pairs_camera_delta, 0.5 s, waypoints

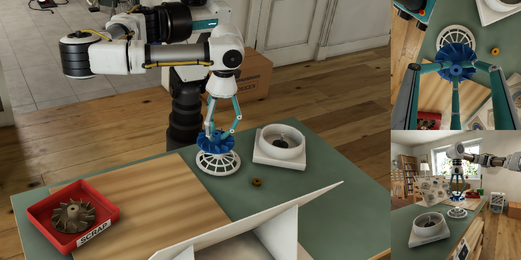R 61 15 1202, -6 82 57, 44 54 -72, 20, tips 0 -15 198, 13 10 199, -16 8 200. Camera 826, 6 -82 -58

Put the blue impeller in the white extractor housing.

position x=+183 y=-39 z=+69 rotation rx=+1.5 ry=-18.5 rz=-13.4 grip=-15 thumb thumb_x=+0 thumb_y=+21 thumb_z=-7 index index_x=-27 index_y=-16 index_z=-12 middle middle_x=+32 middle_y=-17 middle_z=-16
